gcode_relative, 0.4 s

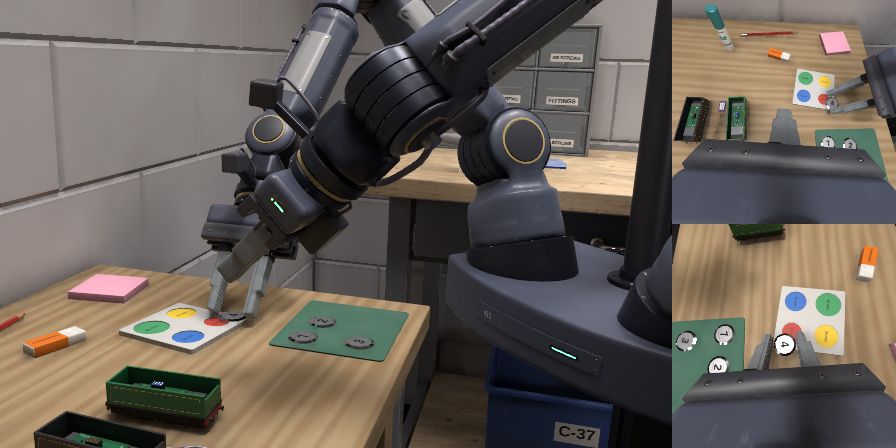R 522 -133 21, 44 45 -78, 72 -69 0, 35. L 569 1 113, 44 -53 -72, -77 -64 0, 0. Camera 784 589 306, -47 -85 -23, -88 48 3

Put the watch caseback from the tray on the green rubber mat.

T1 G91 G1 X-0.4 Y-0.2 Z0.0 A0.1 B-0.1 C0.0 S29.4
T2 G91 G1 X0.0 Y0.0 Z0.0 A0.0 B0.0 C0.0 S0.1
